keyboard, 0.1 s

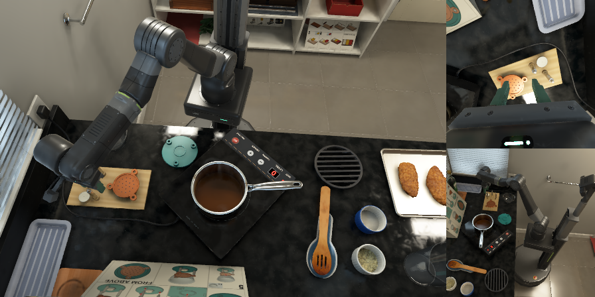R -376 857 312, 1 100 0, -95 1 31, 48. Base. Camera 1010, 2 89 46, 100 -3 0

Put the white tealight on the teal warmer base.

> a19 f4 w1 e5
